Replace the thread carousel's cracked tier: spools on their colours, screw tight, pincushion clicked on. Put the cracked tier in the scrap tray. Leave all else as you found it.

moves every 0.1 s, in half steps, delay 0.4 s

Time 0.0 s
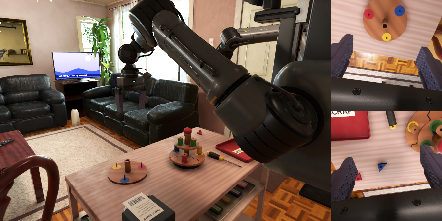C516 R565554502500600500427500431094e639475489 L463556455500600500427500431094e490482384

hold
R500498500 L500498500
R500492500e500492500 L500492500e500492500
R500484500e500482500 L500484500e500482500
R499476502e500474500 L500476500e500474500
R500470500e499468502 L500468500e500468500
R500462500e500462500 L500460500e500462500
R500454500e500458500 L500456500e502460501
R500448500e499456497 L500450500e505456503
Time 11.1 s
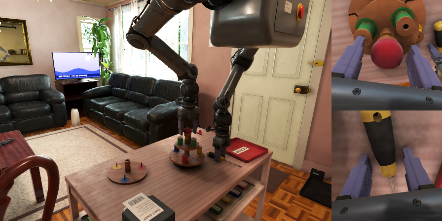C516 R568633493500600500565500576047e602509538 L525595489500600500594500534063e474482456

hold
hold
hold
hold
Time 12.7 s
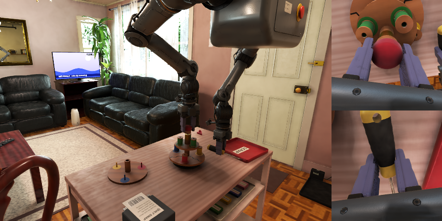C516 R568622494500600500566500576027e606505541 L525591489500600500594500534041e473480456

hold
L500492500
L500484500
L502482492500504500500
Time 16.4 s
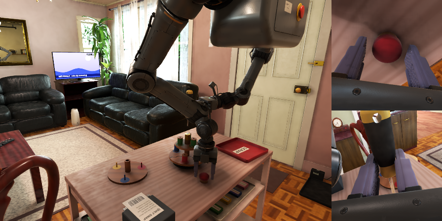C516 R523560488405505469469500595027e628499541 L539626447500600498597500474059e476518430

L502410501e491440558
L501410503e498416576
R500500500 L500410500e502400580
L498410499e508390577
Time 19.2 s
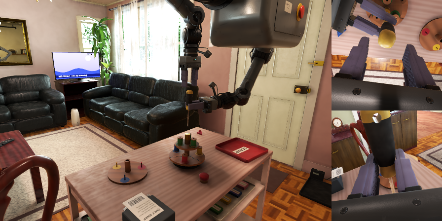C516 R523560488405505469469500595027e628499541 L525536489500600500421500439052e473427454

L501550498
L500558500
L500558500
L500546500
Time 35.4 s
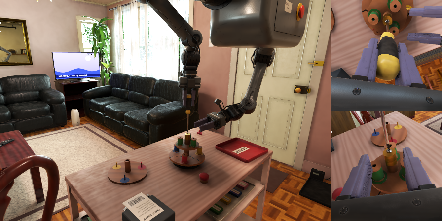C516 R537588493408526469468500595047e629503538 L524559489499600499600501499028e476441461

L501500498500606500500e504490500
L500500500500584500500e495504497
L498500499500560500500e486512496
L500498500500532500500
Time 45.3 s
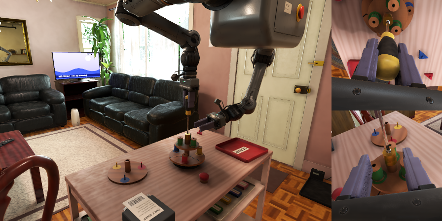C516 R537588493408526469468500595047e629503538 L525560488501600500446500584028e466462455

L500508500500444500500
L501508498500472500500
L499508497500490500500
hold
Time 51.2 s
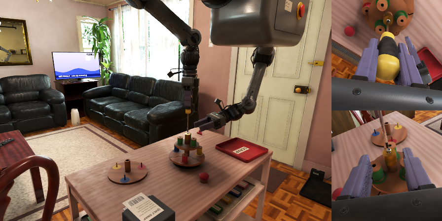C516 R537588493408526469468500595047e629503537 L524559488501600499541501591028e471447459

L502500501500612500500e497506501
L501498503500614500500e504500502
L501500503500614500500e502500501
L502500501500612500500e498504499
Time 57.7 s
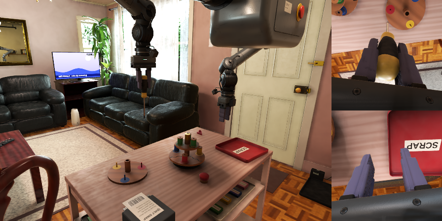C516 R577587517498600501572501569041e635479547 L472536469500600500409500458028e436438411

L490500498
hold
hold
hold
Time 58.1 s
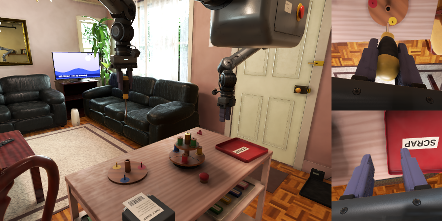C516 R577587517500600500573500568041e634479548 L455536463500600500414500449028e433438398

hold
B501506500
B504517500
B508530500
B512541501
L496498498 B514550501
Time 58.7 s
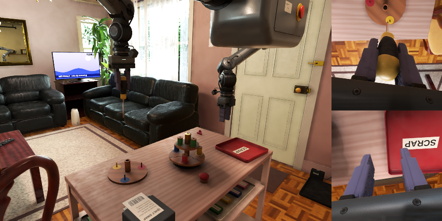C516 R577587517500600500573500568041e634479548 L454536462499600500415499448028e433438398

B515556501
B516559501
B516558501
B516555501
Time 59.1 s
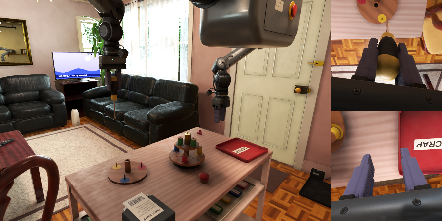C516 R567587511500600500573500568041e623479542 L443536457499600500415499448028e422438392

B514548500
B511539500
B508529501
R504500502 B504516501
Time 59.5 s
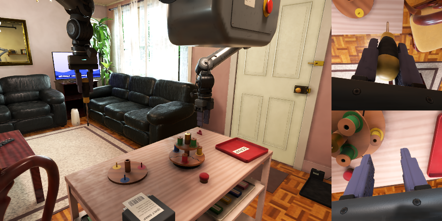C516 R542587498500600500573500569041e599479530 L419536443499600500415499448028e399438379

hold
hold
hold
hold
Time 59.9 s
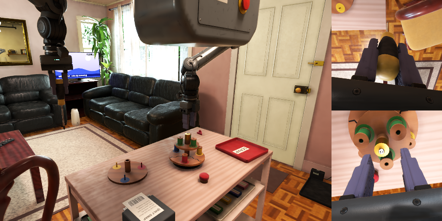C516 R525587490500600500573500569041e582479521 L402536434499600500415499448028e382438370

hold
hold
R501512498
R501526498
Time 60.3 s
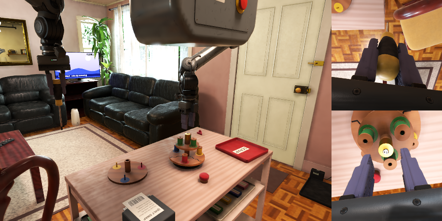C516 R525587489500600500573499569041e581479521 L401536434499600500415499448028e381438370

R501540498
R500548500
R500538500499500502500
R500522500
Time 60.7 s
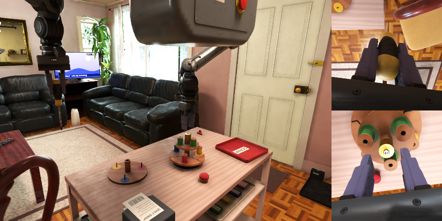C516 R525589489500600500572500569041e581480520 L401536434499600500415499447028e381438369

hold
hold
hold
R500500500500500500477
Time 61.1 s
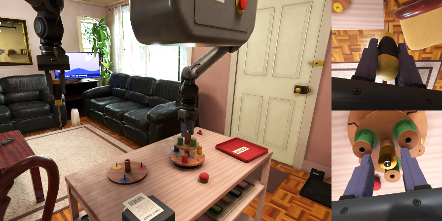C516 R525598489500600500573500569041e579484520 L401536434499600500415499447028e381438369

hold
hold
hold
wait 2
R500498500500500500490
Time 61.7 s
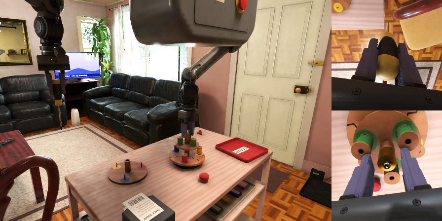C516 R525598489500600500573500569040e579484519 L401536434499600500415499447028e381438369

R500492500500500500490
R500488500
R499488502
R499492502
hold
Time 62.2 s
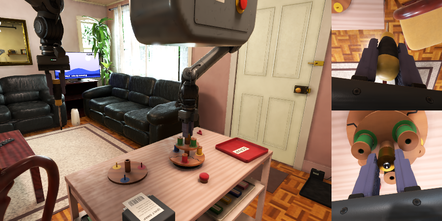C516 R525598489500600500572500569025e579484519 L401536434499600500415499447028e381438369

hold
R498488499
R500476500
R500470500
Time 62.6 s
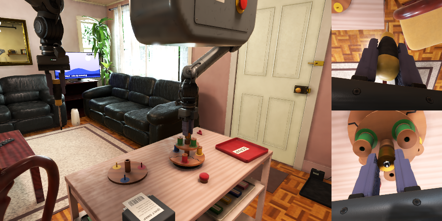C516 R525596489500600500572500569025e580483520 L401536434499600500415499447028e381438369

R502468501
R505478509
R508490521
R516498541
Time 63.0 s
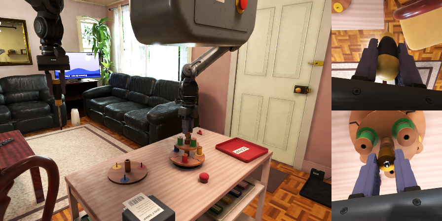C516 R525593489500600500573500569025e580482520 L401536434499600500415499447028e381438369

R525502560
R531514574
R534530582
R537550586
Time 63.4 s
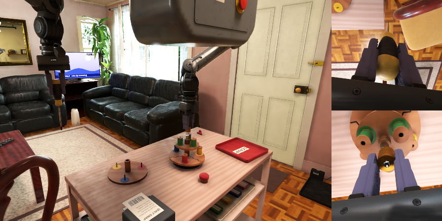C516 R526589491500600500572500569025e583479520 L401536434499600500415499447028e381438369

R537564586e493508501
R533572580
R528572573
R522574552
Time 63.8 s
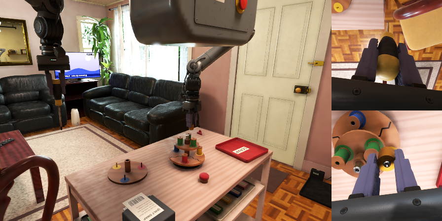C516 R532592507500600499572500569025e590476518 L401536434499600500415500447028e381438369

R515574534
R508572517
R502568505
R498558499
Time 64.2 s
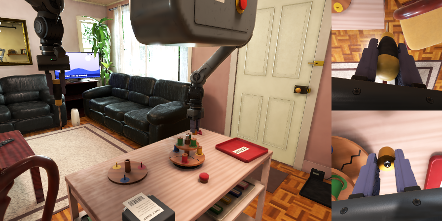C516 R540608525500600499572501569025e586480518 L401536434499600500415499447028e381438369

R498542499
R500522500
R502508501500502500516
R502504501
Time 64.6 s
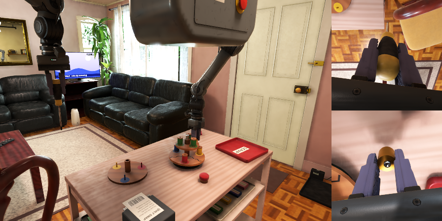C516 R542624529500600499572500569025e578490518 L401536434499600500415499447028e381438369

hold
hold
hold
hold
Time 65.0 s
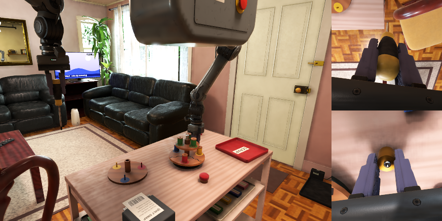C516 R542630529500600499573501569025e575494517 L401536434499600500415499448028e381438369

R500496500
R500486500
R499474502
R499452502
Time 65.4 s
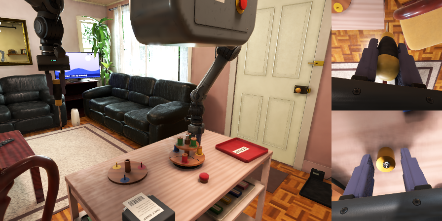C516 R542630529500600500573500568041e575494516 L401536434499600500415499447028e381439369

R499434497500500500494
R498424490e536446508
R491422476500498500500
R484420455
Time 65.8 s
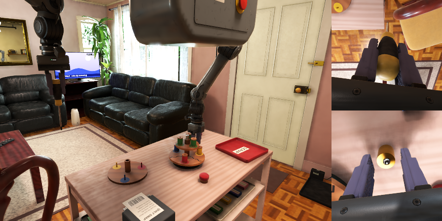C516 R542627529500600500573500568041e577492517 L401536434499600500415500447028e381438369

R476422433
R469426417498498499500
R465432406498496499500
R464450403
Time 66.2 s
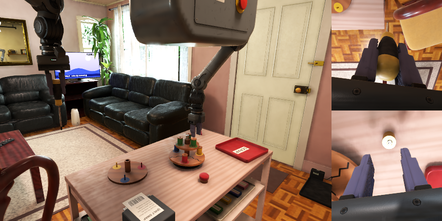C516 R541611527500600500573500569040e585481518 L401536434499600500415500447028e381438369

R467472402500498500500
R469490412
R475498431500498500500e457522511
R483500452e467516509
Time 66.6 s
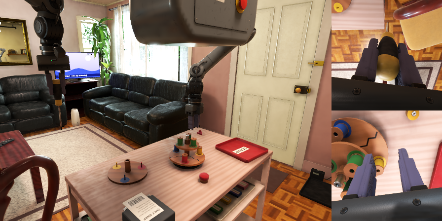C516 R534594509500600500571500570035e590475517 L401536434499600500415500447028e381438369

R490500473
R497502488
hold
hold
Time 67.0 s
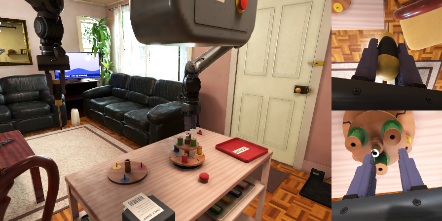C516 R528591491500600501570500571035e584479519 L401536434499600500415499447028e381438369

hold
hold
R499510502498498499500
R501526503
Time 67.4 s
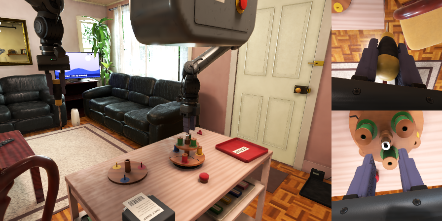C516 R527591487500600500570500571035e582481520 L401536434499600500415499448028e381438369

R500544500
R501556498
R500552500
R500538500
R500520500
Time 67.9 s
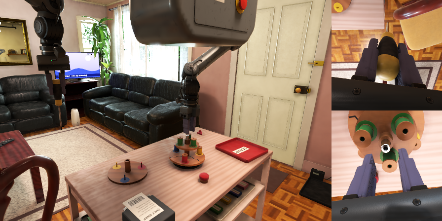C516 R526593487500600500570500572035e581482520 L401536434499600500415499447028e381438369

hold
hold
R500500500500500500482
hold
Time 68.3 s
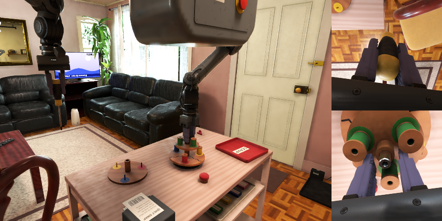C516 R527604487500600499570500572035e578487519 L401536434499600500415499447028e381438369

hold
hold
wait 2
R500498500500500500490
R500494500500500500490
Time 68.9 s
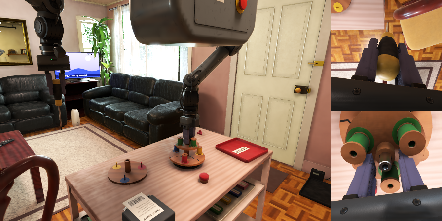C516 R527605487500600500570500572035e578488519 L401536434499600500415499447028e381438369

R499490502500500500490
R499490502
R500490500
hold
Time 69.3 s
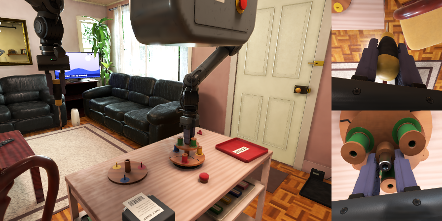C516 R527605487500600499570500572025e578488519 L401536434499600500415499447028e381438369

hold
hold
R500486500
R500472500
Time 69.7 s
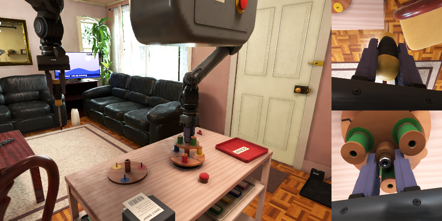C516 R527603487500600499570500572025e578487519 L401536434499600500415499447028e381438369

R499452502
R500438500
R502442501
R499458502
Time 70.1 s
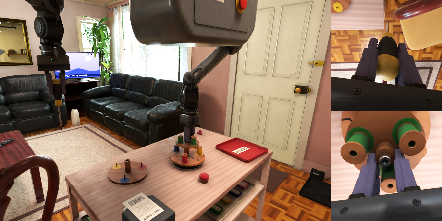C516 R527602487500600499570500572025e579486519 L401536434499600500415499447028e381438369

R490478506
R478492514500502500500e480494510
R459498527
R442500539
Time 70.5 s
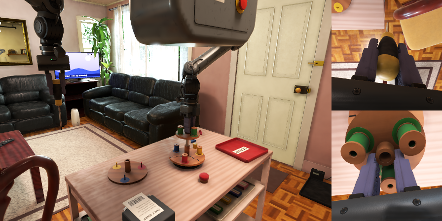C516 R527590487500600500570500572025e583481519 L401536434499600500415500447028e381438369

R426508549500502500500
R418518556
R414538556500502500500
R414558555500504500500
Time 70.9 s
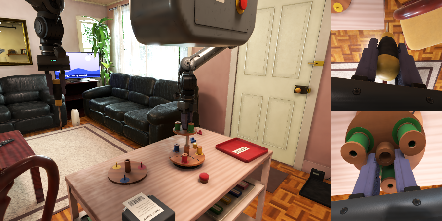C516 R522587491500600499570500571025e579479521 L401536434499600500415499447028e381439369

R423574550
R435580544502502501500
R454580531e434540480
R472582518e447538477
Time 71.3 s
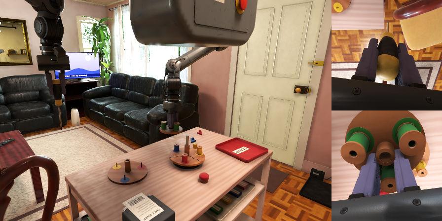C516 R504592503500600499571500570025e564484523 L401536434499600500415499447028e381439369

R487580509
R499576502
R503562499
R500544500
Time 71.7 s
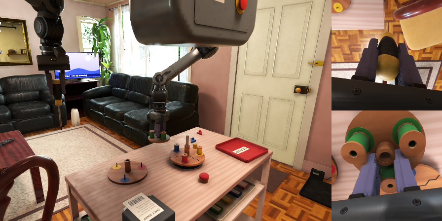C516 R490609512501600499573500569025e547493520 L401536434499600500415499447028e381438369

R499522502
R502508501500500500510
hold
hold
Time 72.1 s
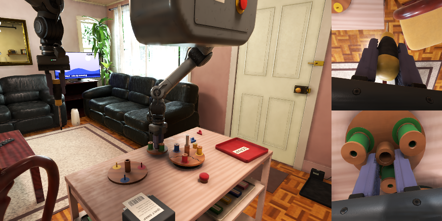C516 R488626513501600499572500569025e539502514 L401536434499600500415499447028e381438369

hold
hold
hold
hold
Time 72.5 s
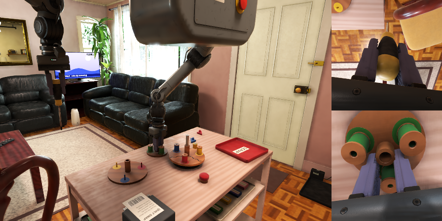C516 R488628513501600499572500569025e538503513 L401536434499600500415499447028e381438369

R500488500
R500472500
R499450502
R502434501500500500510
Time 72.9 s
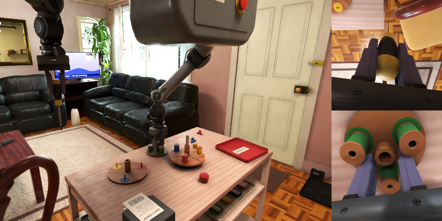C516 R488629513501600499572500569035e538504513 L401536434499600500415499447028e381439369

R511430496
R524438487
R545460475500498500500
R565480465500496500500
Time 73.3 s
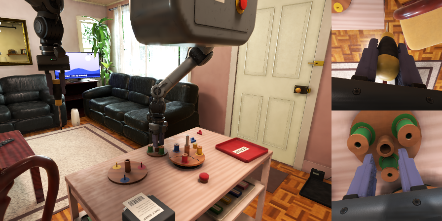C516 R488620513500600500572500569035e541500515 L401536434499600500415500447028e381439369

R579494455498494499500
R578498457500494500500
R560500466
R542502478500498500500e527492499
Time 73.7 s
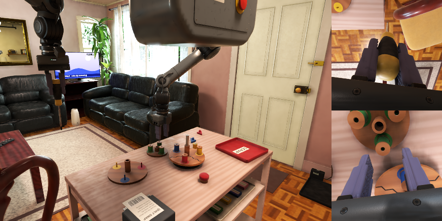C516 R495609509500600500572500570045e550493520 L401536434499600500415500447028e381439369

R518500491
R505500498
hold
hold
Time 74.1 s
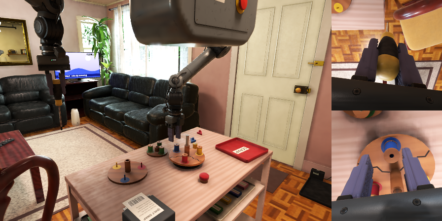C516 R511608501500600500569500572045e564491520 L401536434499600500415500447028e381439369

R501510503
R505524504
R504538502
R502544501
R500534500
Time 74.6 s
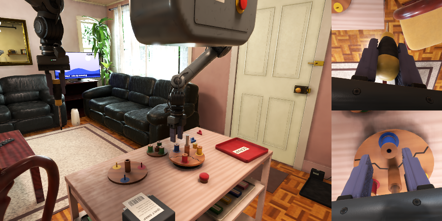C516 R512609500500600500569500572045e565490521 L401536434499600500415499447028e381438369

R500520500500500500475
hold
hold
hold
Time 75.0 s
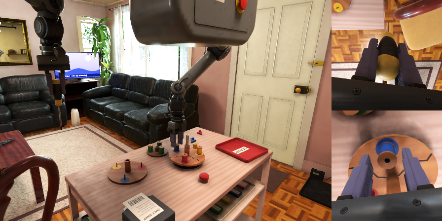C516 R513617501500600500569500572045e563494519 L401536434499600500415499447028e381438369

hold
hold
R500498500500500500490
R500488500500500500490
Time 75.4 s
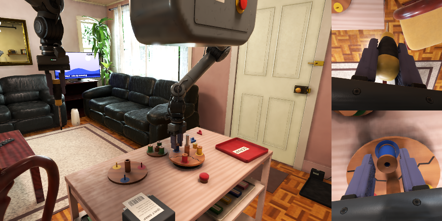C516 R513619501500600500569500572030e563495519 L401536434499600500415499448028e381438369

R499474502500500500490
R501458503
R500450500
R491462491
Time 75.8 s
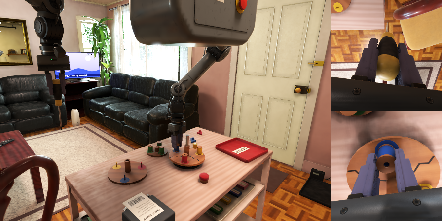C516 R513618501500600500569500572026e563495519 L401536434499600500415499447028e381438369

R478482481
R461496462500498500500
R445504448500496500500
R430508434500496500500e421530489
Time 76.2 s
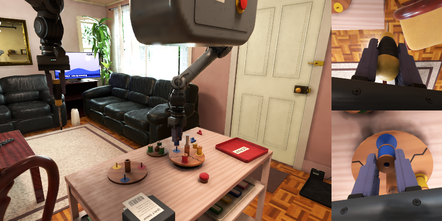C516 R512609501500600500569500572026e566491520 L401536434499600500415500447028e381438369

R420510427500496500500
R417510423500496500500
R420512422500496500500
R419512424500496500500
